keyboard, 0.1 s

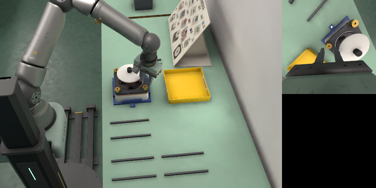R -6 990 985, -9 99 8, -84 -12 52, 30. Base. Camera 1912, -2 74 68, 100 3 0

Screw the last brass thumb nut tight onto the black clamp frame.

> a3 r19 k1 l1
